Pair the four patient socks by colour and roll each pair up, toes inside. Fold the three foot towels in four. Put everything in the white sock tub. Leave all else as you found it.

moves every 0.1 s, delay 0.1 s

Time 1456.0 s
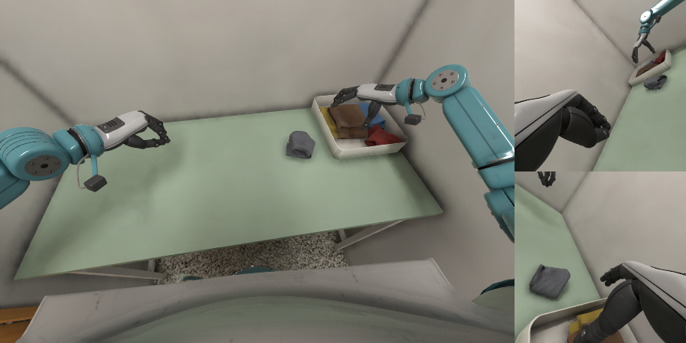C558 R572601366480596517426473561096t515488623i521605624m504606626e614573276 L439592331527588538449547428000t514458623i522450625m504450626e371564237 E495558

R475502496502487503500
R475502497502488503500
R475504497502488502500
R475507497501488503500
R475510496501488503500
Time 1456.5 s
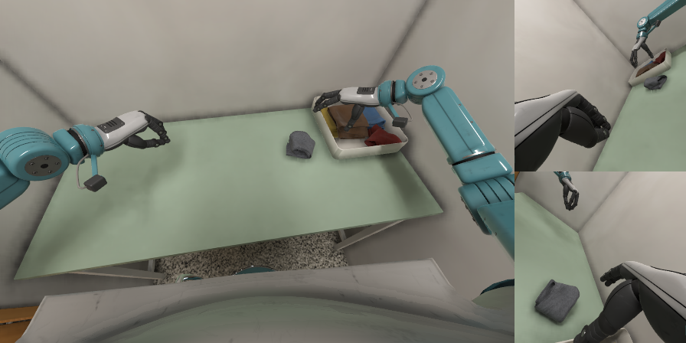C558 R559603364471595515415468541096t515488623i521605624m504606626e608576281 L439592331527588538449547428000t514458623i522450625m504450626e371564237 E495558

R475514496501489503500
R475517497501490503500
R477517497501491503500
R480517497501492502500
R484513498501494502500
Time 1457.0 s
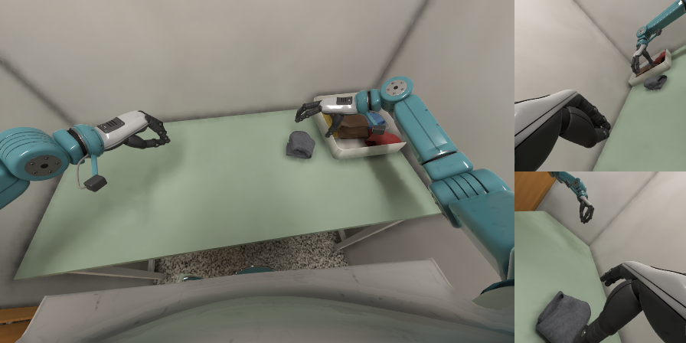C558 R546611362464593510411462524096t515488623i521605624m504606626e600580285 L439592331527588538449547428000t514458623i522450625m504450626e371564237 E495558

R489509499500496502500
R495505499500498501500
R498502500500499500500
R500500500
hold
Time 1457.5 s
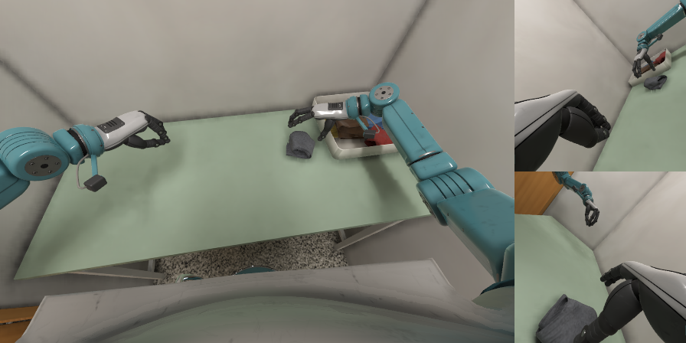C558 R542614361461592509410460519096t515488623i521605624m504606626e595582287 L439592331527588538449547428000t514458623i522450625m504450626e371564237 E495558

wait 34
R500501500
R500503500500501499500
R500505499
R500506499499501499500
R500506499499501498500e503499500
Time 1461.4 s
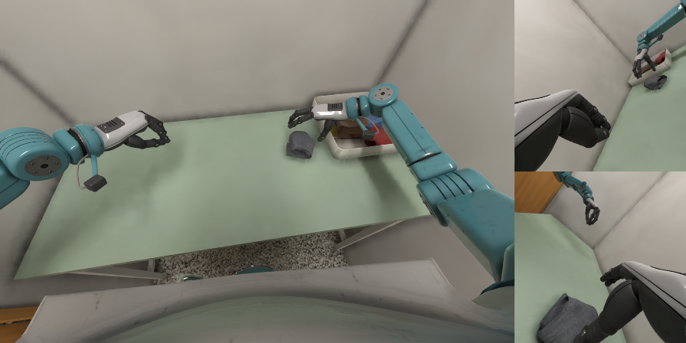C558 R542615361462592509410461520096t515488623i521605624m504606626e595582286 L439592331527588538449547428000t514458623i522450625m504450626e371564237 E495558

R500506499
R501505499500501499500
R500505499500501499500
R500506499
R500506499499500498500
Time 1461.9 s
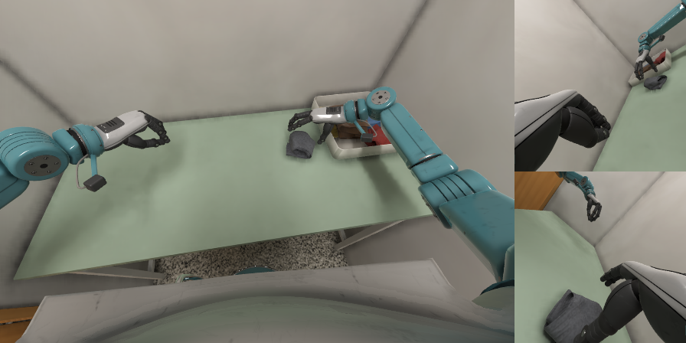C558 R542618361465593509409464522096t515488623i521605624m504606626e596582286 L439591331527588538449547428000t514458623i522450625m504450626e371564237 E495558

R500506499
R499506500500501499500
R500506499500501499500
R500506499499500498500
R500506499
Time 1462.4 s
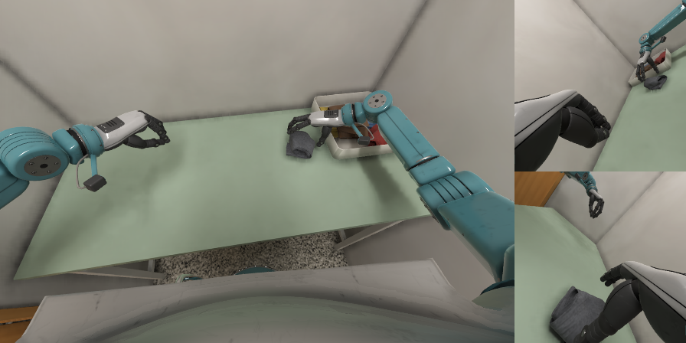C558 R542621360467594508409466523096t515488623i521605624m504606626e596583285 L439591331527588538449547428000t514458623i522450625m504450626e371564237 E495558

R499506500500500499500
R500506500500501499500
R500506499500500498500
R500506499
R500505500499500499500
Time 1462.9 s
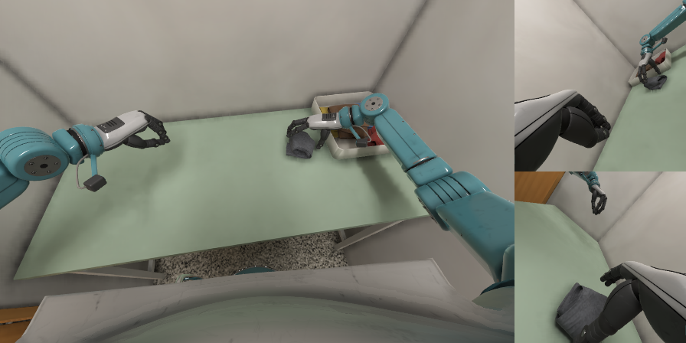C558 R542624360470595508408469523096t515488623i521605624m504606626e595584285 L439591331527588538449547428000t514458623i522450625m504450626e371564237 E495558

R500505500499500499500
R500505500500500498500
R500506499
R500506499500500499500
R500506499499500499500
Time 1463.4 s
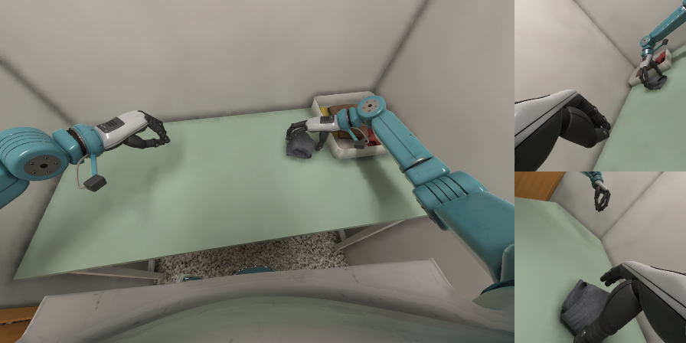C558 R542627360472596507407471523096t515488623i521605624m504606626e594584285 L439591331527588538449547428000t514458623i522450625m504450626e371564237 E495558

R500505500
R500503500500500499500
hold
R500500500
hold
